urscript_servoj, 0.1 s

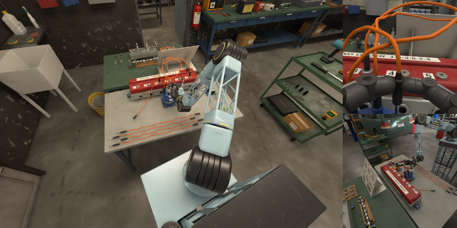R joints 46 67 25 118 -24 -80 68, 796 -239 195, 99 -15 -4, -15 -99 1, 7, tips 0 -18 157, 30 94 176, 0 12 160, -30 95 176. Torso joints 633. Base. Camera 5 170 975, 53 -27 -81, -45 -89 0
servoj([0.8032, 1.1642, 0.4297, 2.0620, -0.4236, -1.4014, 1.1888])
rq_move(244)
set_thumb([0.000, -0.018, 0.157])
set_index([0.030, 0.094, 0.176])
set_middle([0.000, 0.012, 0.160])
set_ring([-0.030, 0.095, 0.176])
set_torso([0.633])
set_base([0.000, 0.000, 0.0000])

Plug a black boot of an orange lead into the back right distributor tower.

servoj([0.7997, 1.1756, 0.4282, 2.0537, -0.4256, -1.4054, 1.1874])
rq_move(255)
set_thumb([0.000, 0.000, 0.146])
set_index([0.030, 0.095, 0.176])
set_middle([0.000, -0.018, 0.138])
set_base([0.000, 0.000, 0.0001])
